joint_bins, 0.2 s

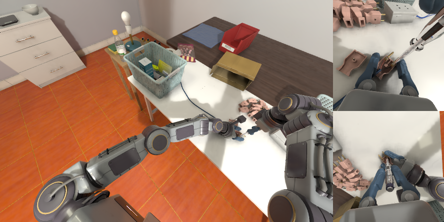R joints 116 -3 0 32 -16 -86 -43, 553 -176 119, -2 0 -100, -88 47 2, 12. L joints 88 -17 48 31 -5 -19 119, 568 -168 15, 42 -78 -47, -88 -48 0, 38. Torso joints 253. Base. Camera 216 37 559, 42 28 -87, 55 -83 0

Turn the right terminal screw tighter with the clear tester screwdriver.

126 128 128 126 129 128 128 0 128 128 128 128 128 128 128 108 128 128 128 128
